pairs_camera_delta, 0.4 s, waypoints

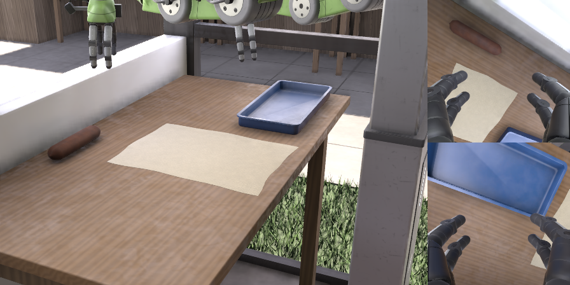R 102 -271 1695, 14 94 32, -5 33 -94, 97, tips 18 -58 147, 18 55 147, -18 55 147, -18 -56 147. L -284 -223 1454, -4 90 42, -5 -43 90, 97, tips 18 58 147, 18 -55 147, -18 -55 147, -18 55 147. Base. Camera 1406, 0 -92 -39

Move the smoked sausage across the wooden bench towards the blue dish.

R: position x=-63 y=+40 z=-67 rotation rx=-4.5 ry=-22.8 rz=-9.4 grip=-22 thumb thumb_x=+0 thumb_y=+11 thumb_z=+0 index index_x=+0 index_y=-11 index_z=+0 middle middle_x=+0 middle_y=-11 middle_z=+0 ring ring_x=+0 ring_y=+11 ring_z=+0 | L: position x=-24 y=+68 z=-19 rotation rx=+3.2 ry=-26.5 rz=-9.5 grip=-20 thumb thumb_x=+0 thumb_y=-11 thumb_z=+0 index index_x=+0 index_y=+11 index_z=+0 middle middle_x=+0 middle_y=+11 middle_z=+0 ring ring_x=+0 ring_y=-11 ring_z=+0 | base forward=+0 left=+0 turn_left=+0.0
